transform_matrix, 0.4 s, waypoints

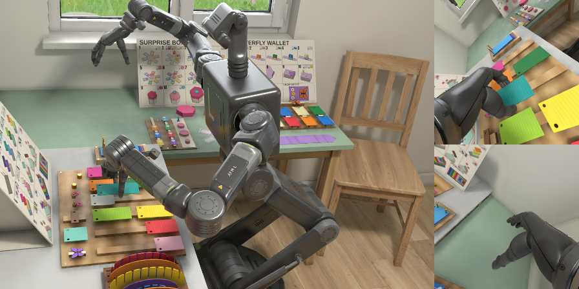R 368 -429 255, 0 0 -100, 100 0 0, 96, tips 15 -12 123, 21 106 124, 4 106 125, -13 107 122, -28 104 102. L 434 93 62, 0 -1 -100, 7 100 -1, 52, tips 15 -12 124, 24 -80 126, 6 -80 125, -10 -43 56, -22 -42 51. Base. Camera 711 1493 1060, -33 -80 -50, -94 33 10
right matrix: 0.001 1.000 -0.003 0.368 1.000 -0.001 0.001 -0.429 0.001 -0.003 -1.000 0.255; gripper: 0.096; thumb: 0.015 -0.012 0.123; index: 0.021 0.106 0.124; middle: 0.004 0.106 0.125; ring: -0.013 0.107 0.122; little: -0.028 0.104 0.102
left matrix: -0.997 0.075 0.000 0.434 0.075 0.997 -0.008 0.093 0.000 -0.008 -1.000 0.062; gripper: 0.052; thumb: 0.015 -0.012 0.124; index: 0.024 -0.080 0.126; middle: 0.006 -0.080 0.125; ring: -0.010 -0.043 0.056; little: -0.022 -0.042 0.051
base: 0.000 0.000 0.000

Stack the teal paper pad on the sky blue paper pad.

right matrix: 0.001 1.000 -0.004 0.368 1.000 -0.001 0.002 -0.429 0.002 -0.004 -1.000 0.255
left matrix: -0.997 0.075 0.001 0.402 0.075 0.997 -0.012 -0.066 -0.002 -0.012 -1.000 0.083; gripper: 0.037; thumb: 0.017 -0.040 0.119; index: 0.023 -0.065 0.124; middle: 0.006 -0.066 0.122; little: -0.021 -0.041 0.051
